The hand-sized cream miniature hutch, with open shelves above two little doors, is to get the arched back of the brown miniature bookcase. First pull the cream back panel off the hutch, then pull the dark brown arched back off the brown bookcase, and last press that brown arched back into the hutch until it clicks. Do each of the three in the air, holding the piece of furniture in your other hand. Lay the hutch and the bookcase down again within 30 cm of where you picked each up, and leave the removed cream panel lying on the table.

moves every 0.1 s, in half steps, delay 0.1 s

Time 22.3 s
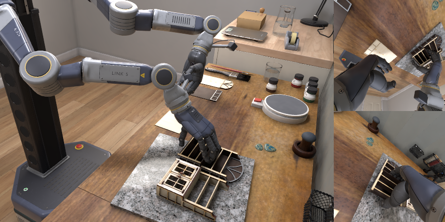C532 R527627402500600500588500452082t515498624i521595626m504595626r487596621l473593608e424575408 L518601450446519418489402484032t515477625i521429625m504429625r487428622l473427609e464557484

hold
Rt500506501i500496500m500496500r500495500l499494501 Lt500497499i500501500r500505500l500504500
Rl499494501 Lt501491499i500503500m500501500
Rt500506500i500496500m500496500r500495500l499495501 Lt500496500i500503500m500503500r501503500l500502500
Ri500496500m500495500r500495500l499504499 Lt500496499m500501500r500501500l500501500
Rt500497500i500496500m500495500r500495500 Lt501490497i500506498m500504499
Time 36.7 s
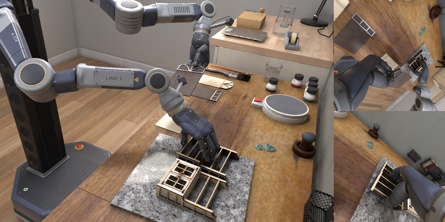C532 R528627401510599495589489456062t515504625i521581626m504580625r487580622l473588610e420579407 L528593472460519410471405492000t516462624i521446625m505447625r488449622l473449610e468556487

Rt500498500i500504500m500504500r500504500l500504499
Rt500493500i500511500m500512500r500511500l500507497
Rt500492500i500511500m500512500r500513500l500505498
Rt500496500
Rt500502500
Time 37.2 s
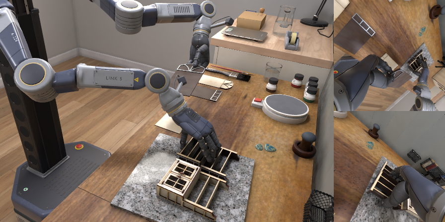C532 R528627401510599495589489456082t516495625i521592626m504592626r487591622l473592608e420579407 L528593472460519410471405492000t516462624i521446625m505447625r488449622l473449610e468556487

Rt500505500l499503499
hold
R499500502
R499488502
R497466500
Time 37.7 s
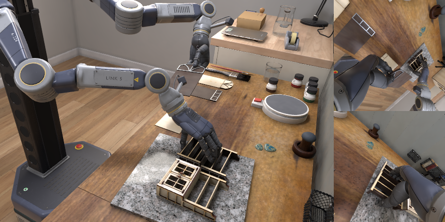C532 R528627401510599495589489456081t516498625i521595626m504595625r487596622l472596607e420579407 L528593472460519410471405492000t516462624i521446625m505447625r488449622l473449610e468556487

R497450500
R497446500 L497498500
R490454487
R482468468502500504500
R471480446503502505500e489484476
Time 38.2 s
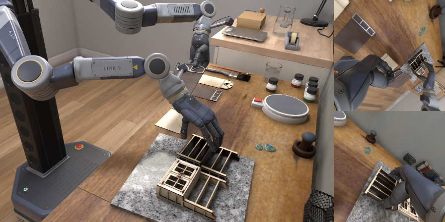C532 R527616400510599495589489456081t516498625i521595626m504595625r487596622l472596607e420577405 L528593472460519410471405492000t516462624i521446625m505447625r488449622l473449610e468556487

R460492428505504507500e478488473
R455500418504502508500e476492473
R455500415504502508500 Lt499482493r500502499
R462504429505502507500
R472516452503502505500
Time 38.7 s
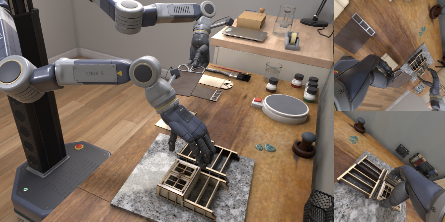C532 R517614380503600498589497454081t516498625i521595626m504595625r487596622l472596607e414574397 L528593472460519410471405492000t516462624i521446625m505447625r488450622l473449610e468556487

R484518475
R492508491
hold
hold
hold
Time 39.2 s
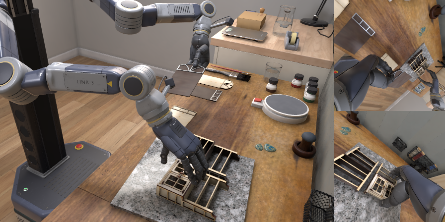C532 R513617373500600500588500453081t516498625i521595626m504595625r487596622l472596607e412574396 L528593472460519410471405492000t516462624i521446625m505448625r487450622l473449610e468556487

hold
R499510504
R499522507
R498528506
R498528503
R498528503
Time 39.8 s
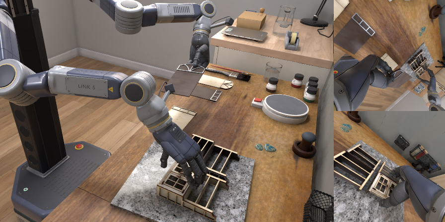C532 R513622374500600500588500453081t516498625i521595626m504595625r487596622l472596607e412576397 L528593472460519410471405492000t516462624i521446625m505448625r487450622l473449610e468556487

R499524502
R499514502
R499504502
hold
hold
Rt499503500i500497500m500496500r500497500l500496501
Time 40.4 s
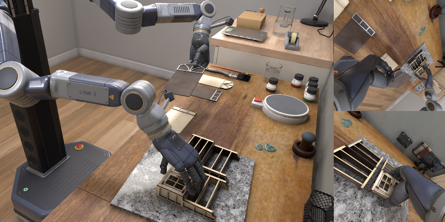C532 R513627374500600500588500453081t516498625i521595626m504595625r487596622l472596607e412578398 L528593472460519410471405492000t516462624i521446625m505448625r487450622l473449610e468556487

Rt499504500i500496500m500495500r500496500l500496502
Ri500496500m500495500r500496500l500498501
Rt500503500i500496500m500495500r500496500l500492502
Rt500503500i500496500m500495500r500496500
Rt500503500i500496500m500495500r500496500
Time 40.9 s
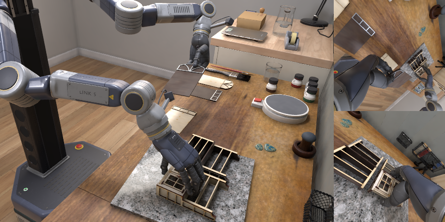C532 R513627374500600500588500453071t515503625i521589626m504589625r487590622l472588609e412578398 L528593472460519410471405492000t516462624i521446625m505448625r487450622l473449610e468556487

Rt500503500i500496500m500495500r500496500l500496500
Rt500500499i500496500m500495500r500496500
Rt500498500i500496500m500501500r500495500l500497500
Ri500496500m500501500r500495500l500502500
Rt500503501i500501500m500499500r500494500l500501500
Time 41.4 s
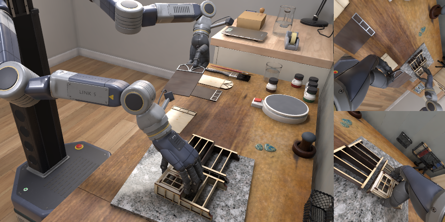C532 R513627374500600500588500453067t515502624i521584626m504585626r487584622l472583610e412578398 L528593472460519410471405492000t516462624i521446625m505448625r487450622l473449610e468556487

Rt501520499i500494499m500494499r500496500
Rt502536495i500486498m500490498
Rt503545491i500478497m500488498r500494499l500499500
R496496502t502540492i500477497m500487498r501492499
R498486503t501541491i500474496m500484497
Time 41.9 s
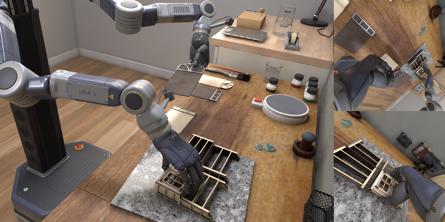C532 R513627374501600499588499453060t517509624i521585625m504584625r487583622l472584609e412578398 L528593472460519410471405492000t516462624i521446625m505448625r487450622l473449610e468556487

R499472502l500499500
R499452502e504478488
R496440502500498500500
R492442507501492498500
R487456513501484498500
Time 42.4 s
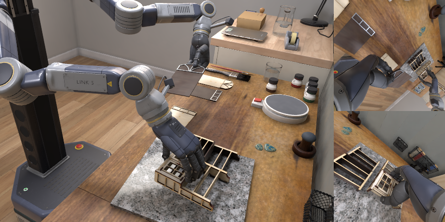C532 R513616374501600500589499454060t517509624i521584625m504584625r488583622l472583609e411575396 L528593472460519410471405492000t516462624i521446625m505448625r487450622l473449610e468556487

R479472517501474496500t499541491l501498500
R474486523502468494500
R470494525502464494500
R472494526502464494500
R473494524502464494500
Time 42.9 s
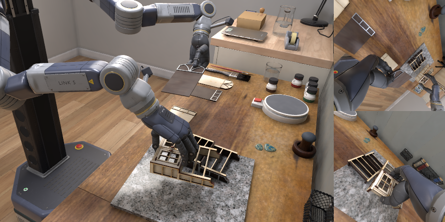C532 R507611379505600502598496481060t517509624i521584625m504584625r488583622l473583609e404578393 L528593472460519410471405492000t516462624i521446625m505448625r487450622l473449610e468556487

R472494526502464494500e474508494
R470494525502464494500
R470496525502464494500
R472494526502464494500
R472494526502464494500t498541491m501484497
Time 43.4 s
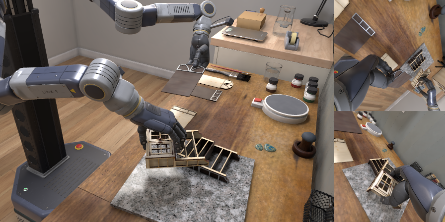C532 R500610386509599506599490512060t516509624i521584625m504583625r488583622l473583609e396581392 L528593472460519410471405492000t516462624i521446625m505448625r487450622l473449610e468556487

R473494524502464494500
R473494524502464494500
R471494523502464494500
R471494523502464494500
R472494526502464494500
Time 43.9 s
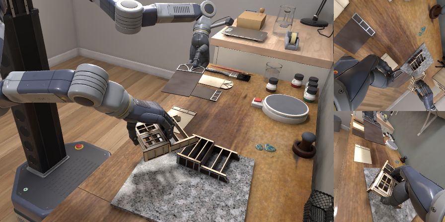C532 R492608393513598512586483548060t516509624i521584625m504583625r488583622l473583609e394583393 L528593472460519410471405492000t516462624i521446625m505448625r487450622l473449610e468556487

R472494526502464494500 L497500500
R473494524502464494500e504492495 L489502488
R473494524502464494500e505490494 L482504475
R473494524502464494500 L477506469e477496481
R473496524502466494500 L478506473
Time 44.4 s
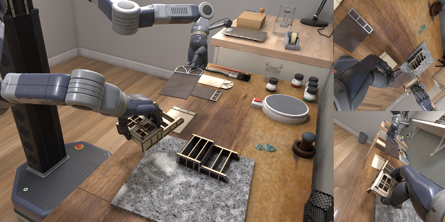C532 R484607400514597518563477574060t516509624i521584625m504583625r488583622l473583609e393583392 L526594468460519411471405492000t516462624i521446625m505448625r487450622l473449610e466557485

R485496516500478497500 L487502484
R495498506
hold
hold
hold
hold
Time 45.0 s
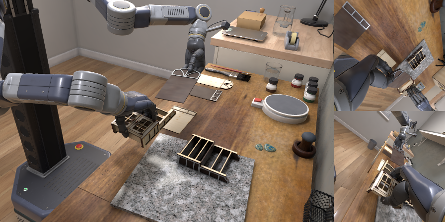C532 R482607402513597520552476582060t516509624i521584625m504583625r488583622l473583609e394582392 L524595465460519410471405492000t516462624i521446625m505448625r487450622l473449610e463556482

L494500488503504502500
L489500476506506505500
L487500474506506505500
L488502480
L486502489502502501500
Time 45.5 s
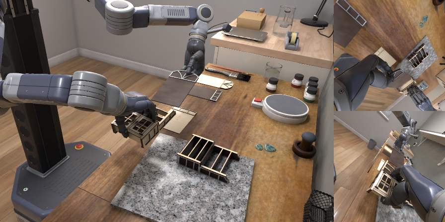C532 R482607402513597520552476582060t516509624i521584625m504583625r488583622l473583609e394582392 L522595460456522413473404490000t516462624i521446625m505448625r487450622l473449610e462556482

L486500499
L486500504
L491500505500502500500
L498500499502506501500
L505500494502510501500
